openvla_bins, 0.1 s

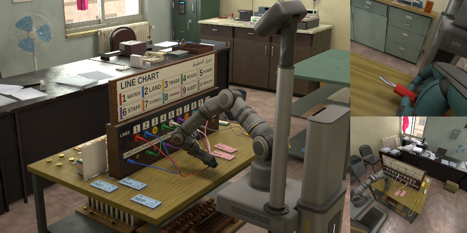R 168 230 2184, 33 69 64, 75 21 -62, 1, tips 15 29 89, 15 49 91, 6 37 55. Base. Camera 942, -1 -95 -32

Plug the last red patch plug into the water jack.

123 125 127 129 115 124 0 128 128 128 128 128 128 128 128 128 128 128 128
